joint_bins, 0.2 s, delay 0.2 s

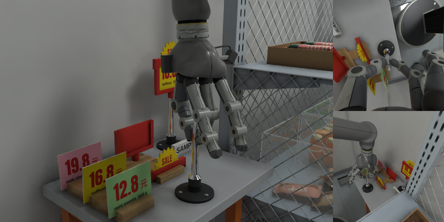R joints -1 6 -10 102 -26 92 168, 498 -63 131, -8 3 -100, -90 43 8, 7, tips 0 -17 175, 30 95 176, 0 13 177, -30 103 173. Torso joints 521. Base. Camera 166 504 363, 55 -78 -28, -82 -58 0

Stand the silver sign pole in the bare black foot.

127 128 128 128 128 128 134 0 128 128 128 128 128 128 128 128 128 128 128 128 128 128 128 128
